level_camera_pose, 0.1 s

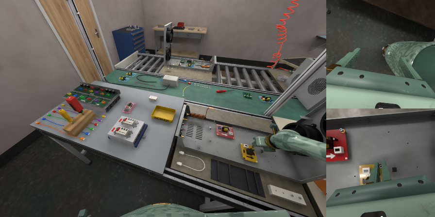R 563 621 313, 12 92 36, 98 -6 -17, 8. L -328 798 -19, 9 92 37, 97 -1 -23, 110. Base. Head -2 45. Camera 1471, 0 71 71, 100 0 0
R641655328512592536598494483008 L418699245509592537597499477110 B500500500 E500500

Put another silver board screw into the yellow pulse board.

R641655326515585551597497476004
